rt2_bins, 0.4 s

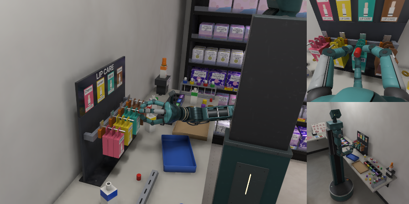R -111 465 231, -23 97 -2, 84 19 -50, 29, tips 0 -23 152, 19 11 152, -20 11 152. Base. Camera -1019 153 708, 88 26 -41, 30 -95 5

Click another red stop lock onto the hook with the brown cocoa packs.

0 128 115 128 128 128 128 205 128 128 128 128 128 128 128 128 128 128 128 128
